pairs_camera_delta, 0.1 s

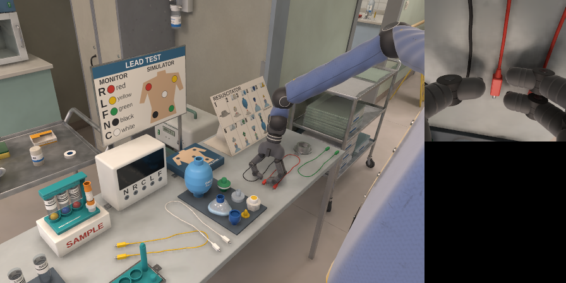R 224 164 1416, -15 93 32, 87 28 -41, 20, tips 0 -22 159, 15 21 160, -15 21 160. Base. Camera 862, 2 -86 -50

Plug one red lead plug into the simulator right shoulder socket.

position x=+1 y=+5 z=+2 thumb thumb_x=+0 thumb_y=+0 thumb_z=-1 index index_x=+0 index_y=+0 index_z=+0 middle middle_x=+0 middle_y=+0 middle_z=+0
